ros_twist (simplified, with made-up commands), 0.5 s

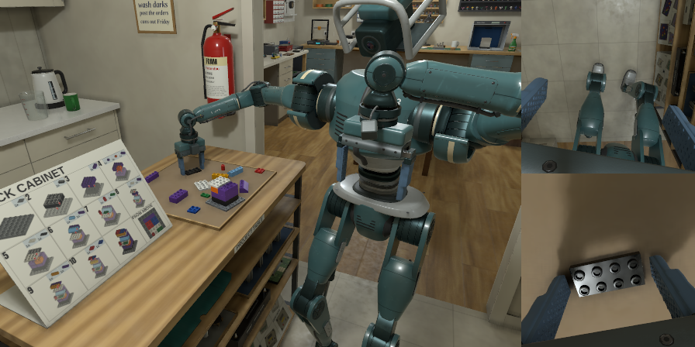R 176 -674 22, 0 0 -100, -98 18 0, 77. L 393 140 302, 0 0 -100, 0 -100 0, 110. Base. Camera 989 372 613, -69 -58 -43, -64 77 -1

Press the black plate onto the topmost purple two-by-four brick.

right_twist: {linear: {x: 0.000, y: 0.000, z: 0.000}, angular: {x: 0.00, y: 0.00, z: 0.00}}
right_gripper: {position: 0.053}
left_twist: {linear: {x: 0.000, y: 0.000, z: 0.000}, angular: {x: 0.00, y: 0.00, z: 0.00}}
left_gripper: {position: 0.110}
cmd_vel: {linear: {x: 0.000, y: 0.000}, angular: {z: 0.000}}
